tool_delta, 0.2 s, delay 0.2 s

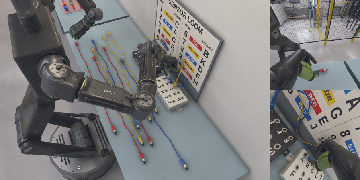R 181 809 736, 21 95 -22, 82 -5 57, 11, tips 15 29 124, 15 65 126, 7 44 74, -9 40 66, -21 39 60. L -357 789 1034, -27 84 48, 82 -6 56, 12, tips 15 -28 124, 15 -66 125, 6 -44 74, -10 -40 66, -22 -40 59. Base. Camera 896, 0 79 61, 100 0 0

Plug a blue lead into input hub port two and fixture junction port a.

R499502508508504514501t500500500i500500500m500500500r500500500l500500499 L484493544502516522501t500500500i500500500m500500500r500500500l500500499 B500500500
